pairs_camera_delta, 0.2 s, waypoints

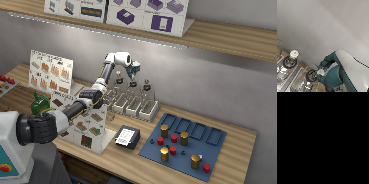R -40 -106 1714, 8 75 66, 42 -62 66, 12, tips 14 32 124, 23 58 126, 5 59 124, -10 43 56, -22 42 51. Base. Camera 1328, -8 -76 -65

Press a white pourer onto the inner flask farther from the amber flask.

position x=+1 y=+8 z=+4 rotation rx=-0.7 ry=+0.2 rz=+0.3 grip=-12 thumb thumb_x=+4 thumb_y=+28 thumb_z=-11 index index_x=-2 index_y=-14 index_z=-5 middle middle_x=+0 middle_y=-10 middle_z=-4 ring ring_x=+0 ring_y=+0 ring_z=+0 little little_x=+0 little_y=+0 little_z=+0 | base forward=+0 left=+0 turn_left=+0.0
